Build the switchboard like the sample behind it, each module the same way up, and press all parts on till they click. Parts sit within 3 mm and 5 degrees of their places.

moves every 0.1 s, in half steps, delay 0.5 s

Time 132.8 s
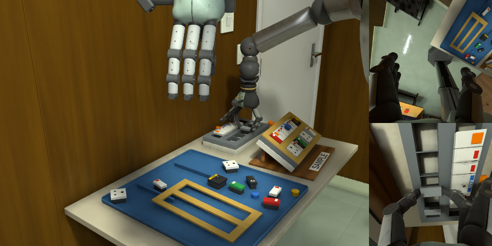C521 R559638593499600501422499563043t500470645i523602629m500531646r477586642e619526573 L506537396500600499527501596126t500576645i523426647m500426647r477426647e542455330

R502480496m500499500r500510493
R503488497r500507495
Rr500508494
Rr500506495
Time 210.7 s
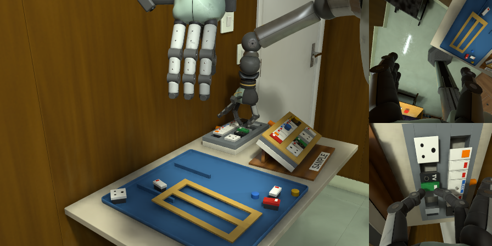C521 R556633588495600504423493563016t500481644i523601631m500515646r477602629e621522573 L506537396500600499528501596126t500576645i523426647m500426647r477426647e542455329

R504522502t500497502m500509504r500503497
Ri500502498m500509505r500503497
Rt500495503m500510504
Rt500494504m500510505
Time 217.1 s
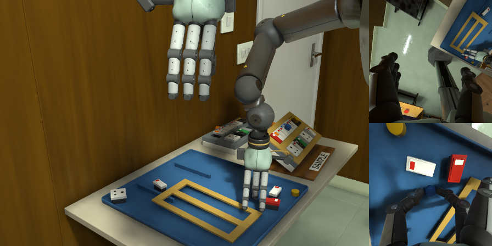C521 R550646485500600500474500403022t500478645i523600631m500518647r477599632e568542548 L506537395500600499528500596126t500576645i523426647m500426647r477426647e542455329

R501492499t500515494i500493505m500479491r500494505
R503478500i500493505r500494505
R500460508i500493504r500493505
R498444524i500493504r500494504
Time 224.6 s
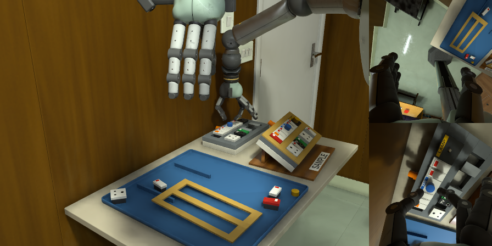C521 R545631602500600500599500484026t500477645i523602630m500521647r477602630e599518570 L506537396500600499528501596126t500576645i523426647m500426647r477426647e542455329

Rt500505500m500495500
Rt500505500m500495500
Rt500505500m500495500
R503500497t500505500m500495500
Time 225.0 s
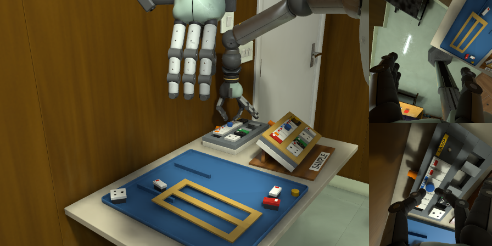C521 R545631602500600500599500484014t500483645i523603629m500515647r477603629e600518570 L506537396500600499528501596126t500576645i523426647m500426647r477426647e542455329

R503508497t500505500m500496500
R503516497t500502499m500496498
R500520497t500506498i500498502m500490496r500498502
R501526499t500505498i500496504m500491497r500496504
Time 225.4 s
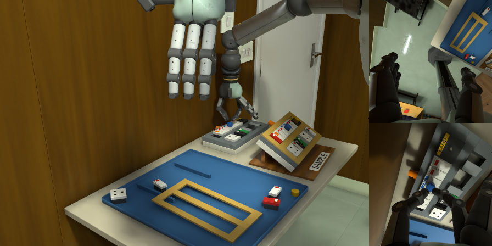C521 R544631602500600500599500484003t500488645i523603629m500509647r477603629e599518570 L506537396500600499528501596126t500576645i523426647m500426647r477426647e542455329

R503528497t500508497i500494505m500487495r500494505
R503528497t500508496i500493506m500486494r500493506
Ri500494505r500494505
Rt500508497i500494505r500494505
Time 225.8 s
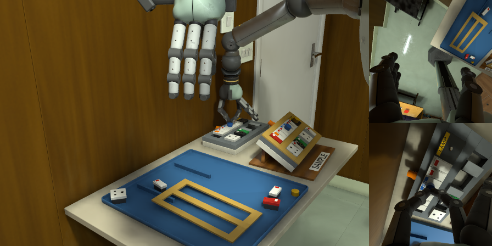C521 R544633602500600500599500484000t500492645i523603629m500507646r477602629e598519570 L506537396500600499528501596126t500576645i523426647m500426647r477426647e542455329

Ri500494504r500494504
hold
R506522497t500507498m500487496
R503498497t500499500i500503498m500496499r500503498
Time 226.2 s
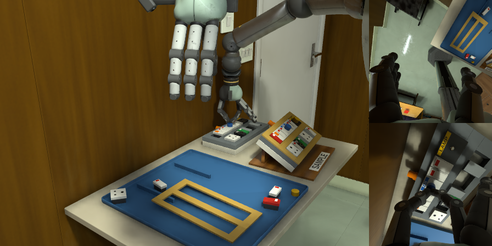C521 R544633602499600501599501484000t500493644i523596635m500506645r477596635e598520570 L506537395500600500528500596126t500576645i523426647m500426647r477426647e542455330

R502472493499496499500t500483502i500509493m500514502r500509493
R498460472499480499500t500474501i500510492m500527501r500512490
R497460445500460500500t500475501i500509492m500527501
R495472422500444500500t500483500i500507494r500507495
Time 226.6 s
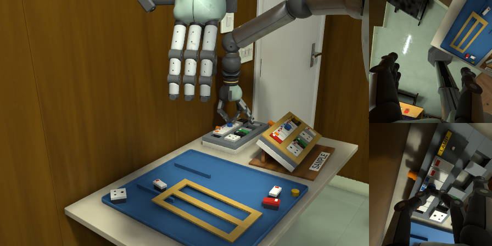C521 R544633602499600501599501484000t500493644i523589640m500506645r477589640e598520570 L506537395500600500528500596126t500576645i523426647m500426647r477426647e542455330

R496482411500436500500
R494488406500432500500t500496499
R496492411500432500500
R497496407499432499500
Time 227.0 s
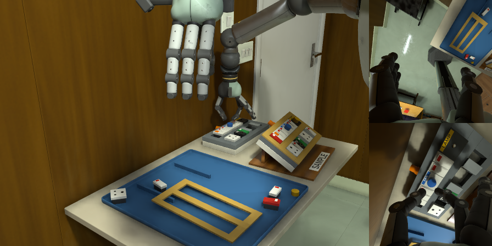C521 R543628596500600500600500500035t500473646i523598632m500526647r477599632e602516571 L506537396500600499527501596126t500576645i523426647m500426647r477426647e542455329

R500498404499434499500e490504498 Le496500504
R504496400500432500500e492508497
R507496397500432500500
R509498398499434499500
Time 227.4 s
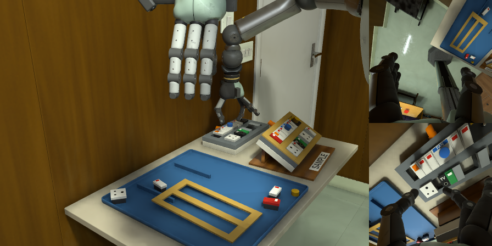C521 R542625576500600501587500549051t500465645i523603629m500534647r477603629e604513572 L506537396500600499527501596126t500576645i523426647m500426647r477426647e542455329

R510502397499434499500
R510502394500432500500
R513502391500432500500
R516504392499434499500
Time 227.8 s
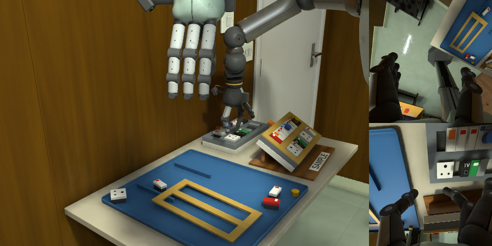C521 R542624554500600501552499586052t500464645i523603629m500534647r477603629e602513571 L506537396500600499527501596126t500576645i523426647m500426647r477426647e542455329

R519506389499434499500e431502474
R520506387500434500500e422500467
R522506386500434500500
R523508385500434500500
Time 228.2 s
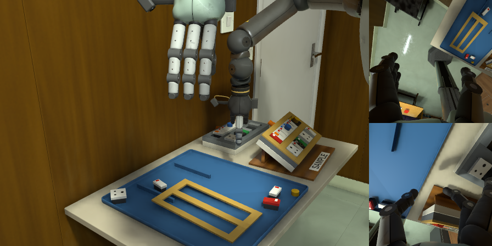C521 R545625531500600501502499600052t500464645i523603629m500534647r477603629e594514569 L506537396500600499528501596126t500576645i523426647m500426647r477426647e542455329

R526512385500434500500
R529516385500436500500
R527518392500440500500
R524520406500448500500
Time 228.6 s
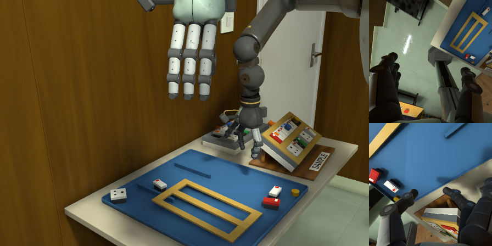C521 R549626507500600501453499588052t500464645i523603629m500534647r477603629e577515561 L506537396500600499528501596126t500576645i523426647m500426647r477426647e542455329

R522522424499460499500
R515524455499476499500
R508524479499488501500
R504516493
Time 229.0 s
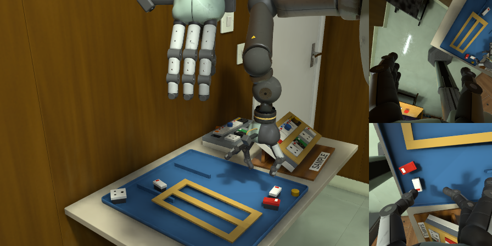C521 R555630482500600502417499555052t500464645i523603629m500534647r477603629e558521544 L506537395500600499528501596126t500576645i523426647m500426647r477426647e542455329

R503508500
R503502503500500500500
hold
hold
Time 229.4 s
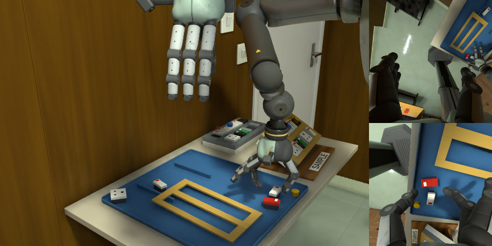C521 R558635470500600501407499536052t500464645i523603629m500534647r477603629e550527533 L506537395500600500528500596126t500576645i523426647m500426647r477426647e542455329

hold
hold
hold
R503500503
hold
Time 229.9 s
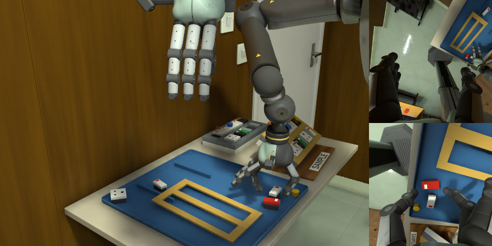C521 R558636470500600501407499536052t500464645i523603629m500534647r477603629e550528533 L506537395500600500528500596126t500576645i523426647m500426647r477426647e542455329

R503500503
hold
hold
hold
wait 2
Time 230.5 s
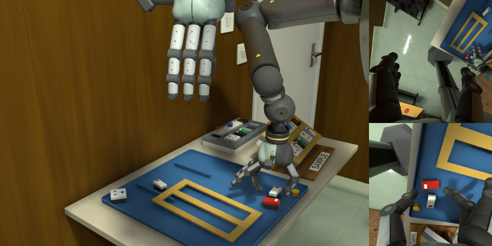C521 R558636470500600501407499536052t500464645i523603629m500534647r477603629e551528533 L506537395500600500528500596126t500576645i523426647m500426647r477426647e542455329

R503512500500502500500
R503524497
R503528497
R503528500e500514494
R503520500
R501510501
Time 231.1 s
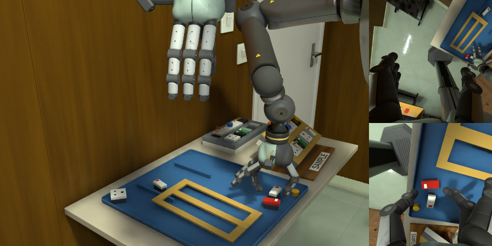C521 R558637470500600501407499536052t500464645i523603629m500534647r477603629e551529533 L506537395500600500528500596126t500576645i523426647m500426647r477426647e542455329

hold
R503500500
hold
hold
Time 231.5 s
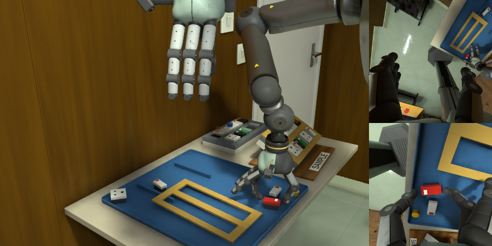C521 R559643470500600501407499537052t500464645i523603629m500534647r477603629e551532532 L506537395500600500528500596126t500576645i523426647m500426647r477426647e542455329

Rt500502500m500498500
Rt500505500m500494500
hold
Rt500505500m500494500
Rt500505500
Rt500504499i500499501m500493498r500499501
Rt500511497i500496504m500482494r500495505
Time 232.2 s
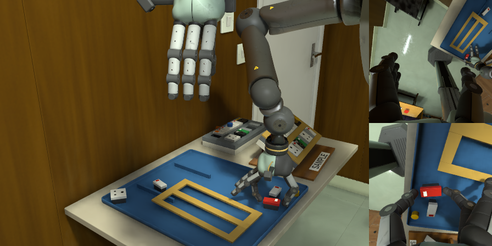C521 R559644470500600501407499537049t500466645i523603629m500532647r477603629e551533532 L506537395500600500528500596126t500576645i523426647m500426647r477426647e542455329

Rt500517495i500494505m500471489r500494505
R503496500500502500500t500519494i500494505m500471489r500494505
R503484500t500520494i500494505m500471489r500494505
R501468504500502500500i500494505r500494505
R495454518500512500500i500493505r500493505
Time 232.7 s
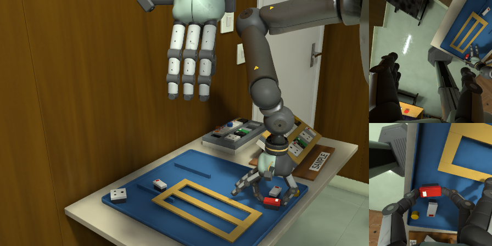C521 R559644470500600501407499537041t500469645i523602629m500528647r477602629e551533532 L506537395500600500528500596126t500576645i523426647m500426647r477426647e542455329

R488444536500526500500
R477452563500544500500
R468464585500560500500i500495503r500496502
R466476592499568501500
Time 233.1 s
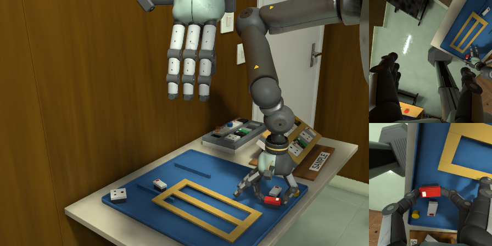C521 R559642470500600501407499537039t500470645i523596635m500526646r477595635e551530532 L506537395500600500528500596126t500576645i523426647m500426647r477426647e542455329

R469482590499568501500i500495503r500495503
R471484588500568500500i500496502r500495503
R471486585500568500500
R472488584501566501500e551486534
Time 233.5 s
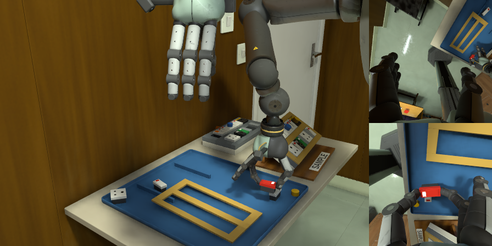C521 R554631480500600501420499560039t500470645i523589640m500526646r477589640e559521545 L506537395500600500528500596126t500576645i523426647m500426647r477426647e542455329

R474490583501566501500i500497501r500499500e544488527
R475492581500568500500e542492524
R475494581500568500500
R478494579501566501500i500497501r500498501
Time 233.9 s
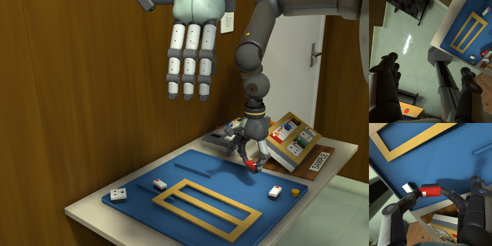C521 R546628500501600500461500592039t500470645i523584643m500527646r477583643e574517559 L506537396500600499528500596126t500576645i523426647m500426647r477426647e542455329

R481494579501568501500
R481494573501566501500
R484496573501566501500
R485496572500566500500
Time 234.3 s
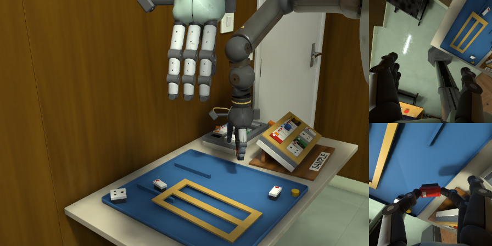C521 R540626519501600500511500599039t500470645i523580644m500527646r477581644e584515564 L506537395500600500528500596126t500576645i523426647m500426647r477426647e542455329

R487496573500568500500
R488498569501568501500
R488500569501568501500e501504501
R491500566500566500500e494502500
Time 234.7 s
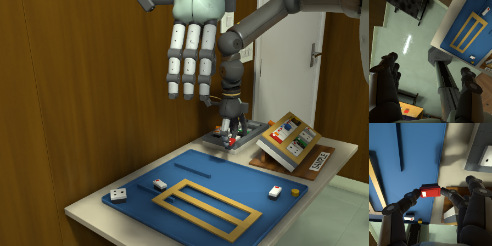C521 R535625536500600500559500581039t500470645i523578645m500527646r477580645e590516567 L506537396500600499528500596126t500576645i523426647m500426647r477426647e542455329

R491500566501568501500
R492500565501568501500
R495502562500566500500
R497504561500566500500
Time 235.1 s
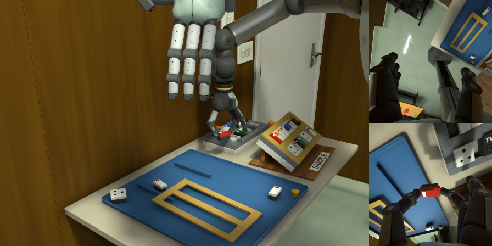C521 R531625552500600500592500540039t500470645i523578645m500527646r477579645e593517568 L506537396500600499528500596126t500576645i523426647m500426647r477426647e542455329

R497508558501566501500
R499510548503556500500
R500510538501546499500
R502514523500530500500
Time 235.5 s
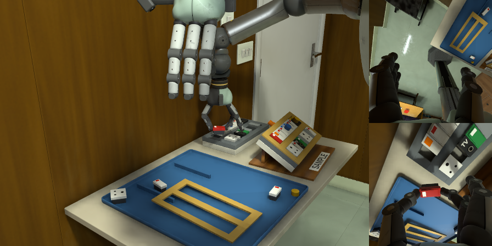C521 R529626567500600500599500489039t500470645i523578645m500526646r477579645e594519568 L506537396500600499528500596126t500576645i523426647m500426647r477426647e542455329

R504516513501516501500
R503512503501506501500
R500504500
R500500497500500500500
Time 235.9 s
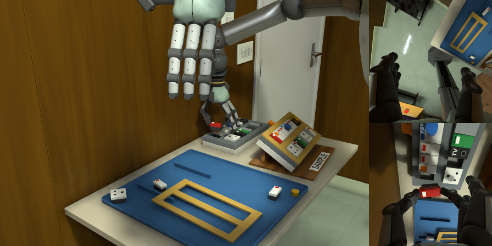C521 R528628579501600500584500446039t500470645i523578645m500526646r477579645e592522568 L506537396500600499528501596126t500576645i523426647m500426647r477426647e542455329

hold
hold
hold
hold
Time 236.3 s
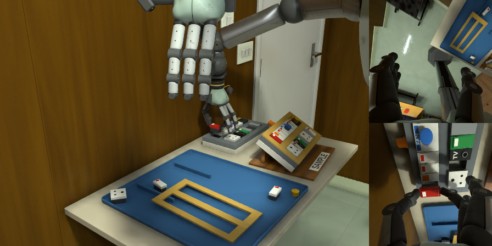C521 R528631582500600500577500437039t500470645i523578645m500526646r477579645e591523567 L506537396500600499528501596126t500576645i523426647m500426647r477426647e542455329

hold
R502496496
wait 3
Ri500511494m500472490r500510494
Rr500511494
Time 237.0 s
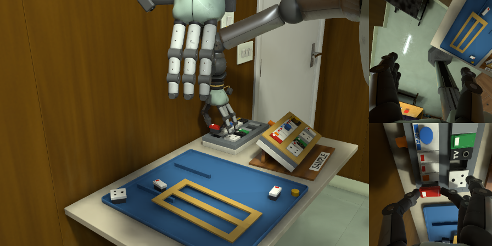C521 R528632582500600500577500437039t500470645i523578645m500526646r477579645e591523567 L506537396500600499528501596126t500576645i523426647m500426647r477426647e542455329

Ri500511494r500511494
Ri500511493r500511493
Ri500510493r500509493
Ri500510492
Ri500508494r500505496
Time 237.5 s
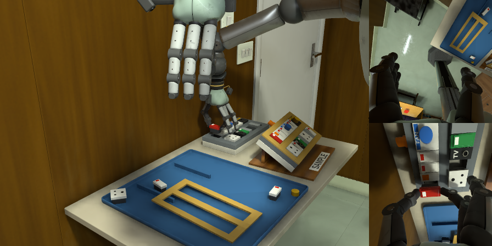C521 R528631582500600500577500437039t500470645i523585641m500527646r477586641e591523567 L506537396500600499528501596126t500576645i523426647m500426647r477426647e542455329

Rr500507494
hold
hold
R504504499
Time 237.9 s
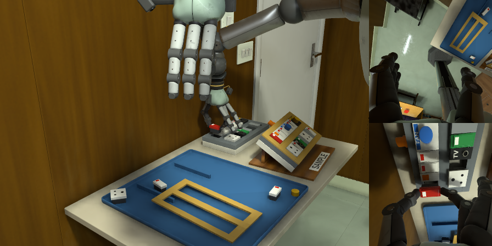C521 R528631582500600500577500437039t500470645i523597633m500527646r477597634e591523567 L506537396500600499528501596126t500576645i523426647m500426647r477426647e542455329

R506512497
R506516497
R501514499
R501510499
R501508499
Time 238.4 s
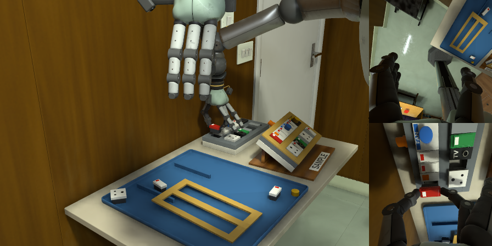C521 R528632582500600500577500437039t500470645i523602629m500527646r477602630e591524567 L506537396500600499528501596126t500576645i523426647m500426647r477426647e542455329

R502508496
R502510496
R500512497
R501512499
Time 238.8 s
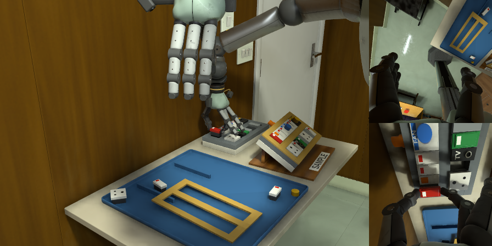C521 R529635582500600500577500437039t500470645i523602629m500527646r477602630e591525567 L506537396500600499528501596126t500576645i523426647m500426647r477426647e542455329

hold
R503504497
hold
hold
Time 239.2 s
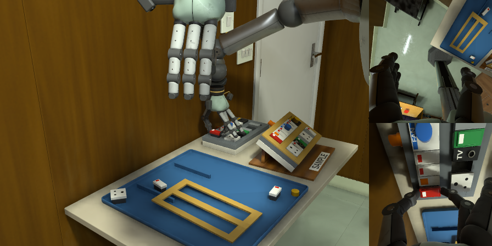C521 R528638582500600500577500437039t500470644i523602629m500527646r477602630e590527566 L506537396500600499528500596126t500576645i523426647m500426647r477426647e542455329

R504500499t500515496i500501499m500478493r500503497
Rt500505499m500492499r500501499
R501498499t500499500i500499500m500500501r500501500
Ri500499501m500501500r500500501
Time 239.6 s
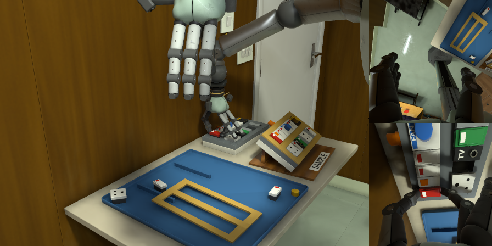C521 R528638582500600500577500437038t500470644i523602629m500527646r477602630e589527566 L506537396500600499528500596126t500576645i523426647m500426647r477426647e542455329

R503496497t500499500
R503494497t500499500m500500499
R501482499t500497500m500502500
R501472499r500501499
R503470497m500502500
R503474497t500499500i500501499m500502500r500502498
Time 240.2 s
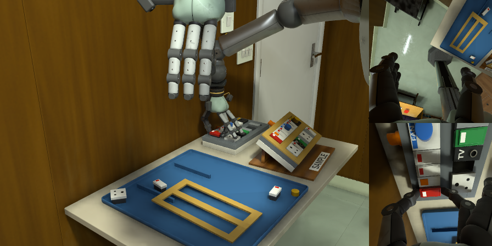C521 R528638582500600500577500437043t500469645i523602629m500529647r477602629e590527566 L506537396500600499528501596126t500576645i523426647m500426647r477426647e542455329

R501482499m500502500
hold
Rr500503497
hold
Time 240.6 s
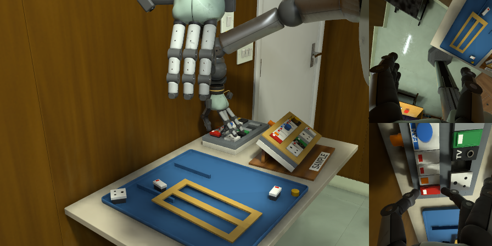C521 R528634582500600500577500437046t500466645i523602630m500530647r477600631e591525567 L506537396500600499528501596126t500576645i523426647m500426647r477426647e542455329

Rt500501500m500498500
R503498497501500501500t500505500m500495500e499494499
R503498497504500504500t500508500m500492500r500503497
R503498497504500504500t500511500m500489500
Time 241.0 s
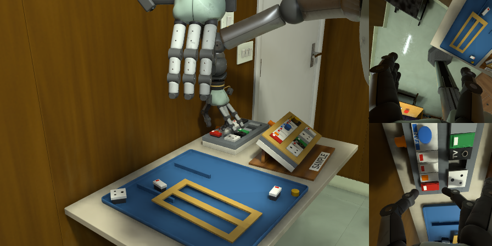C521 R528632582500600500577500437048t500466645i523603629m500532646r477600632e592524567 L506537396500600499528501596126t500576645i523426647m500426647r477426647e542455329

R503500497503500506500t500511500m500489500
R503500500503500506500t500501500m500498500r500503497
R504498499504500504500t500505499i500497503m500493498r500502498
R503498497t500502500i500500501m500498500r500503497
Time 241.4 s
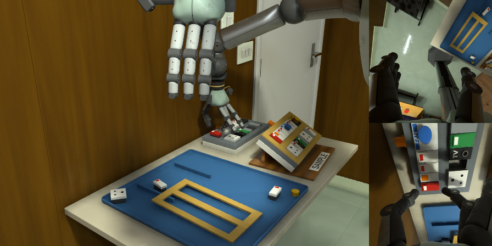C521 R528632582499600501577501437044t500468645i523603629m500529646r477600632e593523568 L506537396500600499527501596126t500576645i523426647m500426647r477426647e542455329

Rt500504500m500497500
R501500499t500504501m500499501r500504496
Rt500501500m500498500
Rt500504499i500499501m500492498r500502498
